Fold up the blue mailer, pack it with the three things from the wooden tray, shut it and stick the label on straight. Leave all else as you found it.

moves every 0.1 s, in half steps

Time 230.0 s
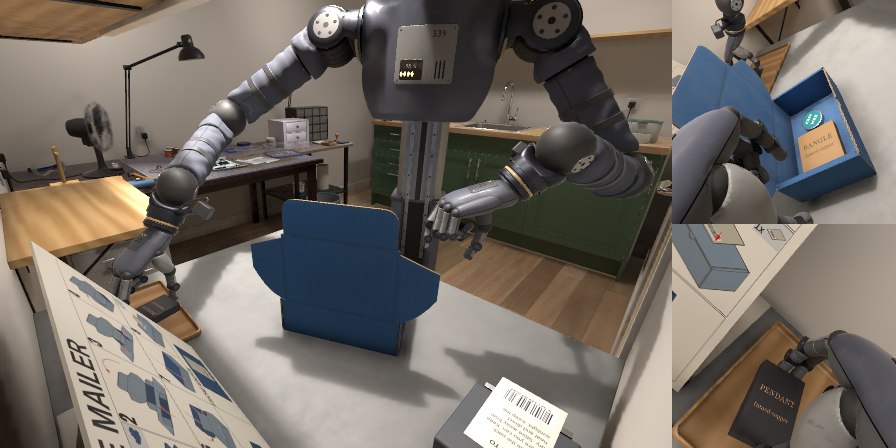C523 R414594375505600496443500418069t515507624i523591625m506591625r490542556l478541551e428524473 L547568376484599502597516484034t515487624i515419625m506457574r490460566l478461559e641545410

R487448530
R493474515
R498494502
hold
hold
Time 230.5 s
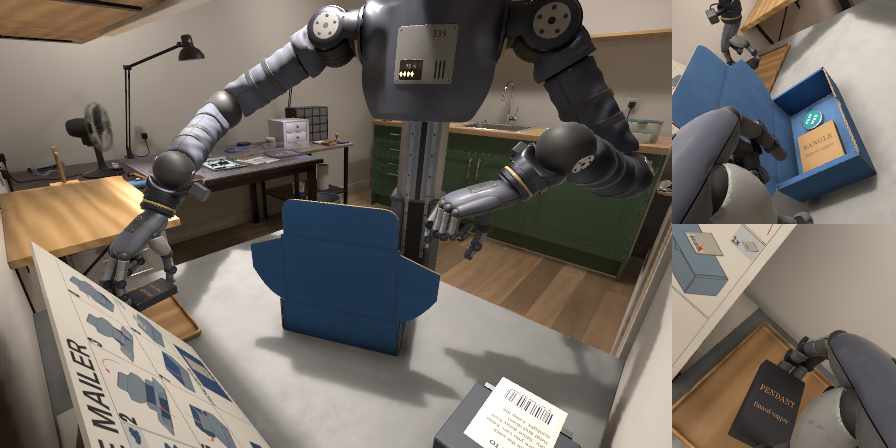C523 R413589377506600496443500418069t515507624i523591625m506591625r490542556l478542551e425519478 L547568376484599502597516484034t515487624i515419625m506457574r490460566l478461559e641545410

R522494522500484500500
R547488543500468500500
R556486556500462502500
R556486555500462502500
R556488553500462500500
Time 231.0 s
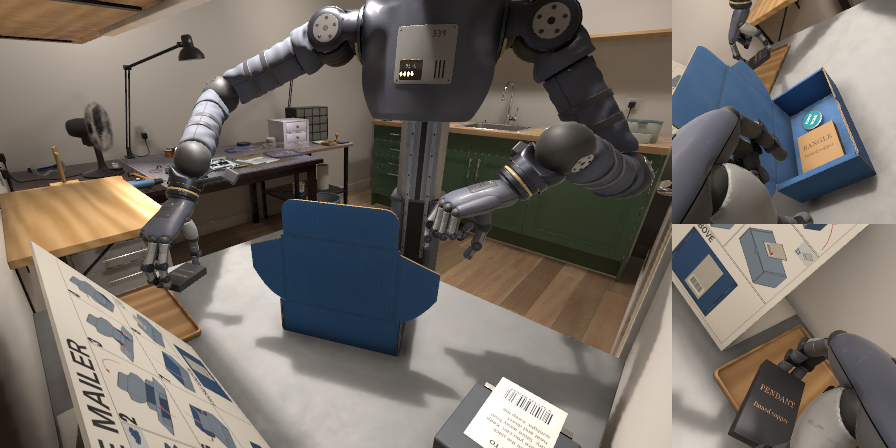C523 R425586389505600497469499405069t515507624i523591625m506591625r490542556l478542551e421510487 L547568376484599502597516484034t515487624i515419625m506457574r490460566l478461559e641545410

R556488551500462500500
R556488553500462500500
R556488553500462500500
R558488550498462500500t501525497m500488499r499501499
R559488546500462500500
